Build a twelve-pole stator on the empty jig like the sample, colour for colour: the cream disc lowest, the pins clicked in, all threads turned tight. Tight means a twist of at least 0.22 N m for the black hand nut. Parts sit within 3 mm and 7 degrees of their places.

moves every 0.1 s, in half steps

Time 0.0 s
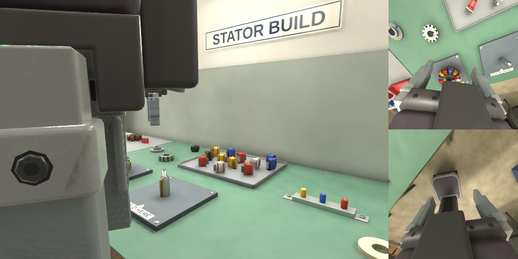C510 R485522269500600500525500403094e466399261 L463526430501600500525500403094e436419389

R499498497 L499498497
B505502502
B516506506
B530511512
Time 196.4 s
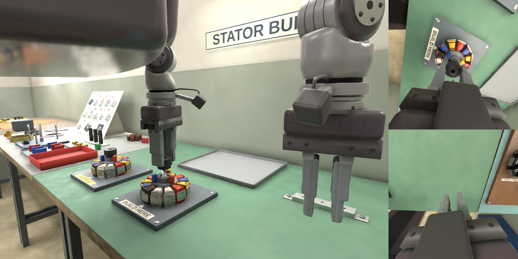C510 R536539314500600501587500451020e542413316 L477542375499600500547500588036e475415376

L497500500
L498504503
L499508504
L498510503
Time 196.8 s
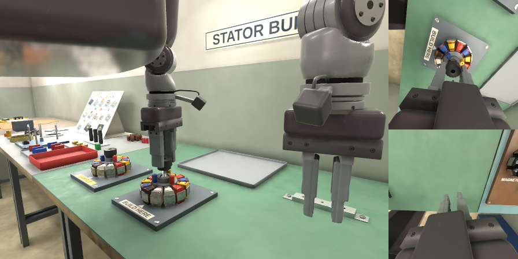C510 R536539314500600501587500451020e542413316 L477543376499600500547500588036e475416376

L497510500501500498500
L497498500500500500500
L499494502500500500500
hold
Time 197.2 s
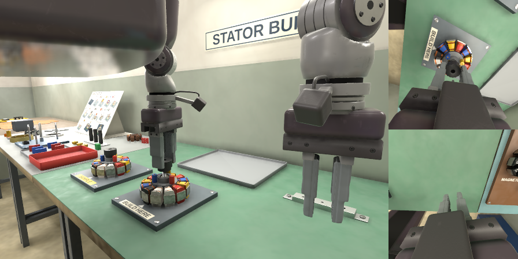C510 R536539314500600501587500451020e542413316 L477543376499600500547500588036e475416376

hold
hold
hold
hold
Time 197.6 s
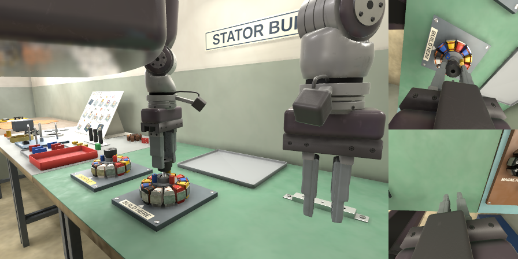C510 R536539314500600501587500451020e542413316 L477543376499600500547500588036e475416376

L496496499
L496496499501500498500
L497502498
L498508499
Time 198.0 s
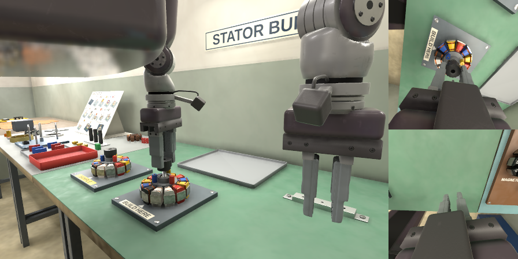C510 R536539314500600501587500451020e541413316 L477543376500600500547500588036e475416376

L497510500
L497510500
L497510500
L497510500
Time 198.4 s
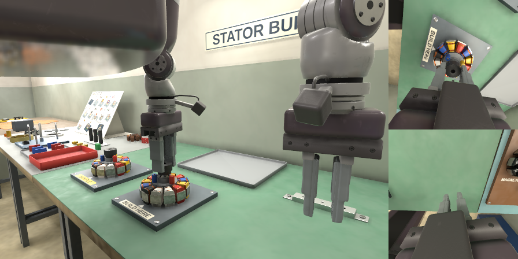C510 R536539314500600501587500451020e542413316 L477546376500600500547500588036e476419376

L497498500
hold
hold
hold
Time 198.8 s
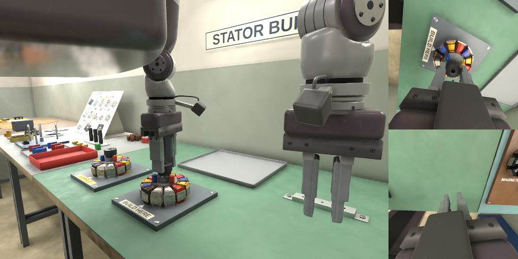C510 R536539314500600501587500451020e541413316 L477546376500600500547500588036e475419376

hold
hold
L497498500500508500500
L497498500500548500500
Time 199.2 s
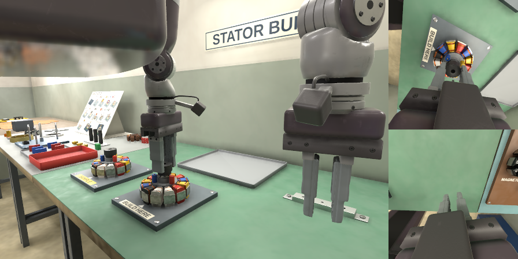C510 R536539314500600501587500451020e541413316 L477546376500600500549500587036e476419376

L496498499498590499500
L496498499498610499500
L496498499500616500500
L496498499499618502500
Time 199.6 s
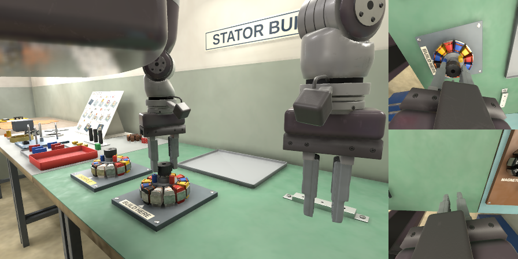C510 R536539314500600501587500451020e541413316 L477546376500600500591499542036e476419375

L496498499499616502500
L496498499499616502500
L496498499499618502500e498500503
L496498499499618502500
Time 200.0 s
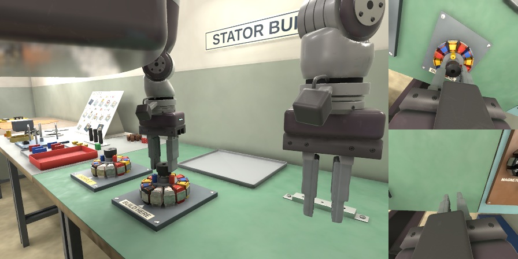C510 R536540314500600501587500451020e541413316 L477546376501600501586500449036e476419375

L496498499499616502500
Re502500501 L496498499499616502500e495500503
L496498499499618502500
L496498499499616502500
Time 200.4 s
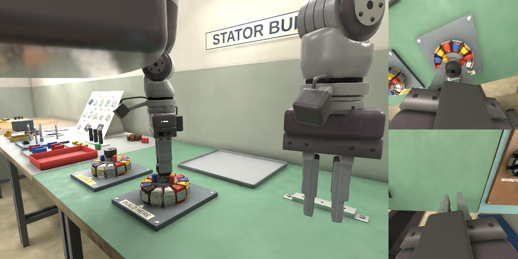C510 R536539314500600501587500451020e541413316 L477546376501600500517500401036e475419376

L496498499499616502500
L496498499499616502500e503500502
L494498501499616502500
L494498501502616501500e502500501
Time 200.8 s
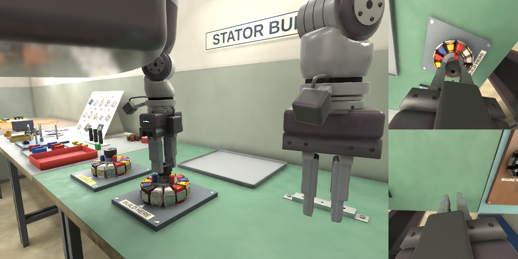C510 R536539314500600501587500451020e542413316 L477546376501600500445500416036e474419376

L496498499502616501500
L496498499499616502500
L497498500499616502500
L497498500500618500500
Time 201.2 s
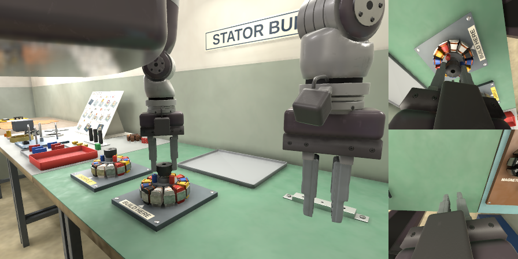C510 R536539314500600501587500451020e542413316 L477546376501600500401501486036e475419376

L497498500500618500500e497500500
L497498500500616500500
L497498500500616500500
L497498500500616500500
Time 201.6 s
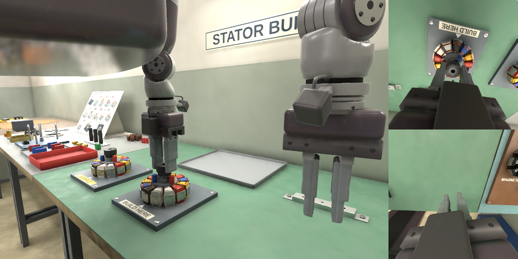C510 R536540314500600501587500451020e542413316 L477546376501600500432500574036e475419376

L497498500500608500500
L497498500500570500500
hold
hold
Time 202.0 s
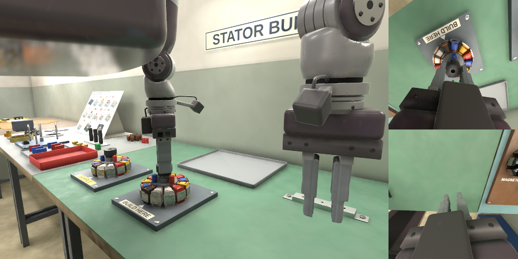C510 R536539314500600501587500451020e542413316 L477546376501600500478500598036e474419376

hold
L497498500500500500512
hold
hold
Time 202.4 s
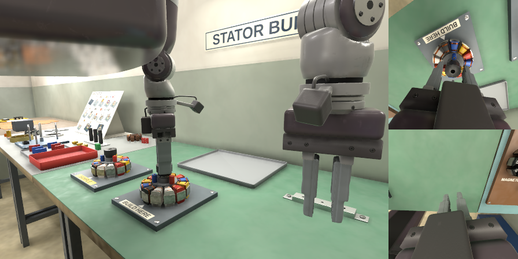C510 R536539314500600501587500451020e542413316 L477546376500600500478500598048e474419376

hold
L497500500500474500500
L497500500500426500500
L497498500500394500500
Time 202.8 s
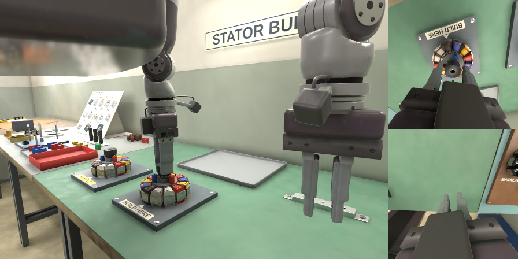C510 R536539314500600501587500451020e542413316 L477546376500600500455500589048e475419376

L497498500500382500500
L498498499500380500500
L498500499502380501500
L497500500502382501500
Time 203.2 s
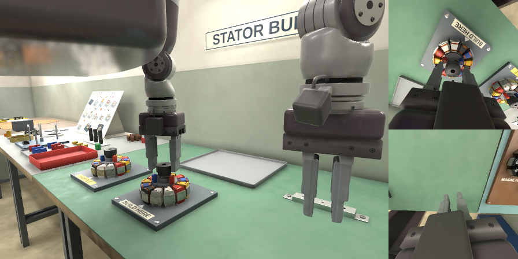C510 R536539314500600501587500451020e542413316 L477546376500600500403500523048e476419376

L497498500500380500500
L497498500501378498500
L497500500500380500500
L497500500500382500500
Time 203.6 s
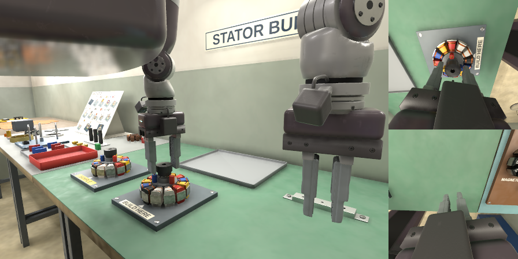C510 R536539314500600501587500451020e542413316 L477546376500600500421500438048e476419376

L497498500500382500500e496500499
L498498499500382500500
L498498499500380500500
L497498500502380501500e501500498
